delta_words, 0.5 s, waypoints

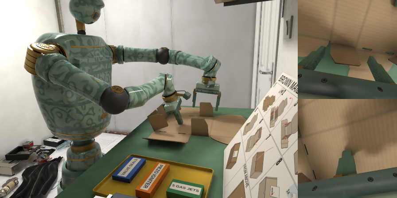R 126 332 910, 33 93 15, -34 27 -90, 0. L 267 294 1003, -11 99 5, -93 -12 35, 101. Base. Camera 349, -1 23 97, 100 6 0

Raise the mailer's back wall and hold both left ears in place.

R down 9 tipaway 0 L left 51 up 41 away 21 open 4 B500500500
